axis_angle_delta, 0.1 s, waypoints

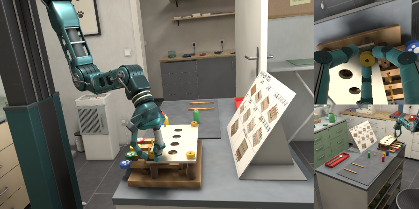R 442 -277 111, 0 -1 -100, -71 71 0, 28, tips 0 -25 154, 17 10 152, -20 12 153. Base. Camera 613 -959 466, -19 94 -28, 98 17 -10

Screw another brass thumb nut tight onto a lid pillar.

position: 0.1 0.5 -0.3; rotation: 0.03 0.00 -1.00 29.3; gripper: 0.7; thumb: 0.0 1.4 -0.6; index: -1.1 -0.6 -0.6; middle: 1.5 -0.8 -0.7
base: 0.0 0.0 0.1
